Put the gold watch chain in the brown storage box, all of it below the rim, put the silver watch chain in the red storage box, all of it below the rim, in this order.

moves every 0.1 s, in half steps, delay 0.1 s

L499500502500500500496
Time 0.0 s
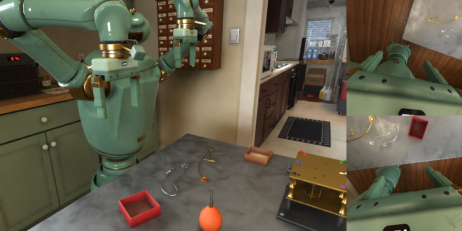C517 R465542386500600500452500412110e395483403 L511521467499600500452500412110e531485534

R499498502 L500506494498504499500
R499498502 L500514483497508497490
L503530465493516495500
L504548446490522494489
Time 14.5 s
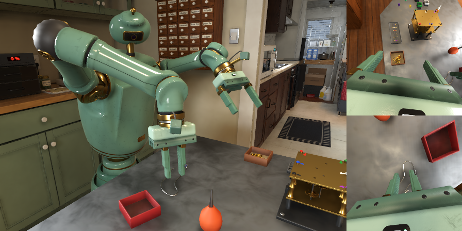C517 R500584375505599484407499464027e431499388 L558550418541572444419500441110e541514521

R505518498e507514494
R502504501e501504498
hold
hold
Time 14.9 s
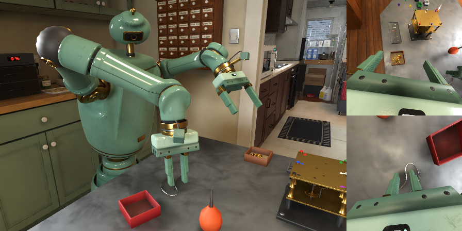C517 R500586374506599484407500464027e432501387 L558550418541572444419500441110e541514521

hold
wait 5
R500504500
R500510500500502500500
R500512500
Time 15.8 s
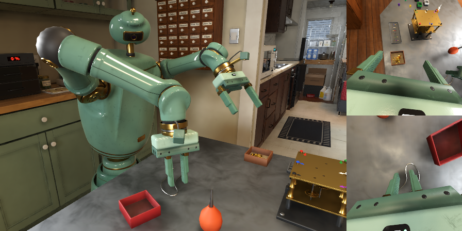C517 R501587374506599484406500465027e433501387 L558550418541572444419500441110e541514521

R500510500
R500510500
R498510499
R498510499
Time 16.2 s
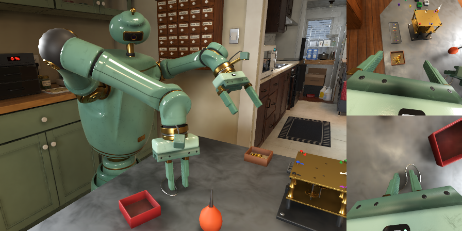C517 R501590374506599484406500465027e434502386 L558550418541572444419500441110e541514521

R499510502
R499498502
hold
hold
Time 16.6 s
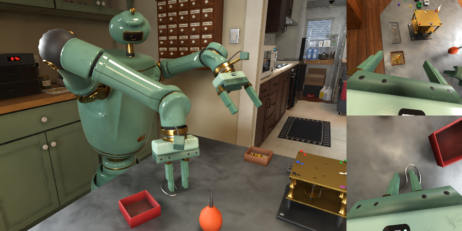C517 R501590374506599484406500465027e434502386 L558551418541572444419500441110e541514521

hold
hold
hold
R500500500500500500473
hold
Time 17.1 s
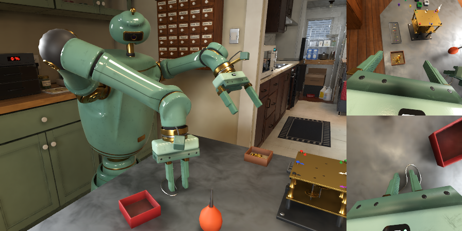C517 R501590374506599484406500465027e434502386 L558550418541572444419500441110e541514521

hold
hold
R498496499
R498482499
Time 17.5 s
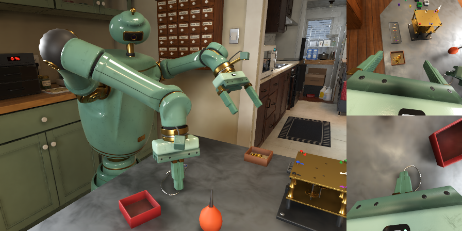C517 R501590374506599484406500465000e434502386 L558550418541572444419500441110e541514521

R496460499
R494430498
R494406498
R494394498
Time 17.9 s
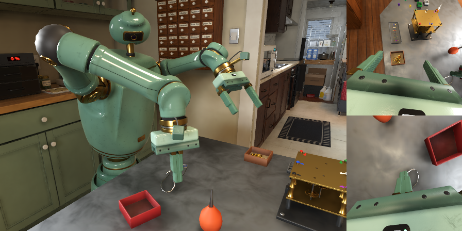C517 R500579373506598484406500465000e430496389 L558550418541572444419500441110e541514521

R493392497e473474513
R493390495e476484508
R493392495e484478513
R494392498500498500500e490480513
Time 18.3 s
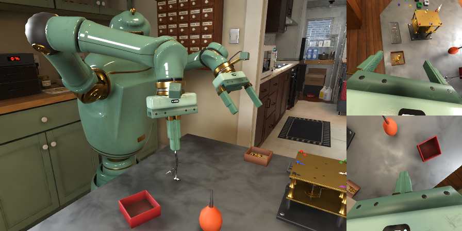C517 R499556372506598484406500465000e424491391 L558550418541572444419500441110e541514521

R494398498e496486509
R494422498e502492505
R496446499e504492506
R498472499
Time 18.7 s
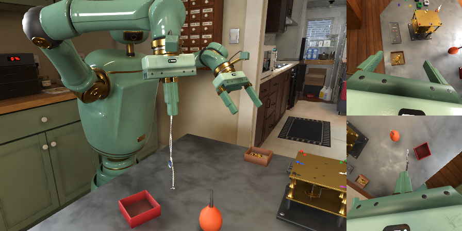C517 R498537371507598484406500465000e424489393 L558550418541572444419500441110e541514521

hold
hold
hold
hold
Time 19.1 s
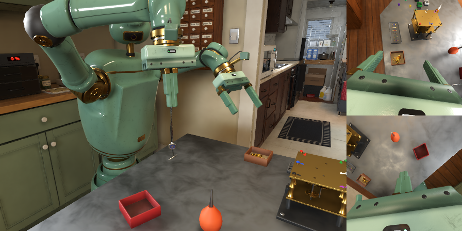C517 R498535371506598483406500465000e424489393 L558550418541572444419500441110e541514521

hold
hold
hold
hold
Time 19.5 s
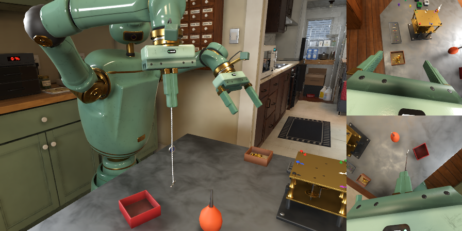C517 R498535371506598483406500465000e424489393 L558550418541572444419500441110e541514521

hold
hold
R493498495
R485498488
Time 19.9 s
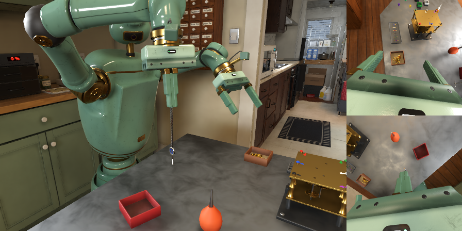C517 R498535371506598483406500465000e424489393 L558550418541572444419500441110e541514521

R475498475
R465500464
R457498455
R455498452
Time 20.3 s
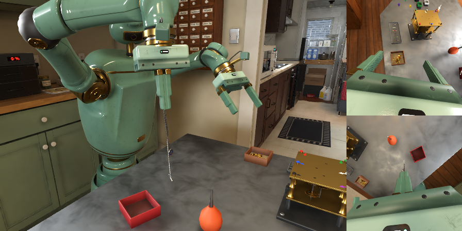C517 R492535365506598484406500465000e419491391 L558550418541572444419500441110e541514521

R455498452
R456498454e475522488
R462498461500500500500e481522488
R471500471
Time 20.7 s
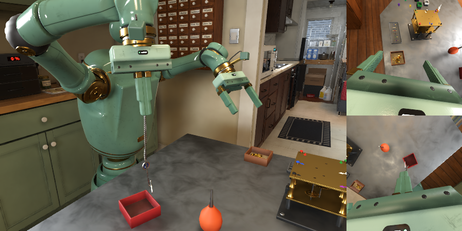C517 R483535354506598484406500465000e413496389 L558550418541572444419500441110e541514521

R483498483
R492498493
hold
hold
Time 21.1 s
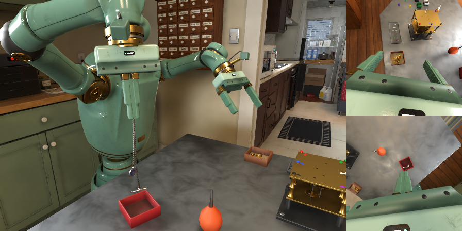C517 R479535351506598484406500465000e412497388 L558550418541572444419500441110e541514521

R499498502
hold
hold
hold
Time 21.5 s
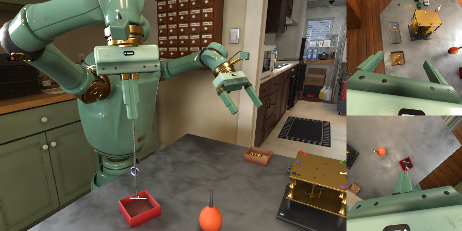C517 R479535351506598484406500465000e412496388 L558550418541572444419500441110e541514521

hold
hold
hold
hold
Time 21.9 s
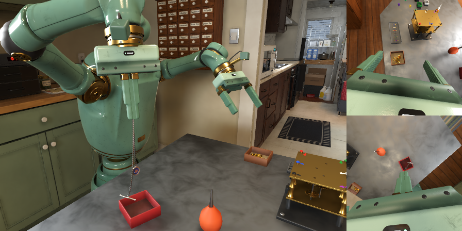C517 R479535351506598484406500465000e412496388 L558550418541572444419500441110e541514521

hold
hold
hold
hold
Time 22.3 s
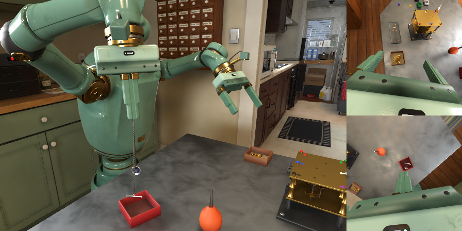C517 R480535351506598484406500465000e412496388 L558550418541572444419500441110e541514521

hold
hold
hold
hold
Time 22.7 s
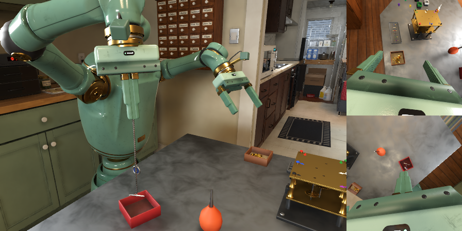C517 R480535351506598484406500465000e412496388 L558550418541572444419500441110e541514521

hold
hold
hold
hold
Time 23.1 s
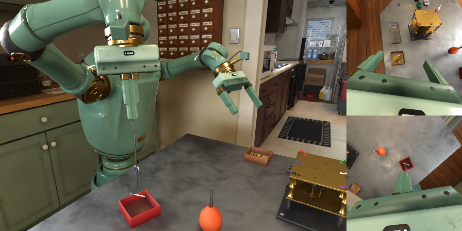C517 R480535351506598484406500465000e412496388 L558550418541572444419500441110e541514521

hold
hold
hold
hold
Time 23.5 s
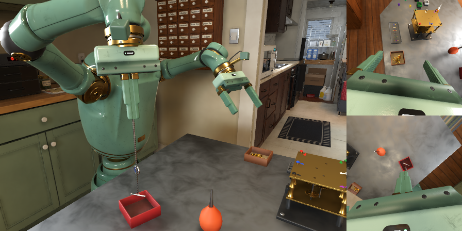C517 R479535351506598484406500465000e412496388 L558550418541572444419500441110e541514521

hold
hold
hold
hold
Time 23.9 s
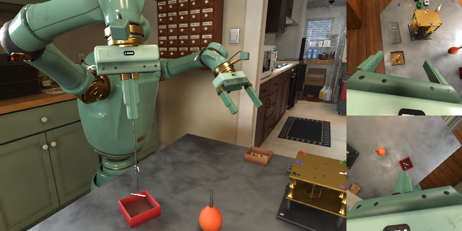C517 R479535351506598484406500465000e412496388 L558550418541572444419500441110e541514521

hold
hold
hold
hold
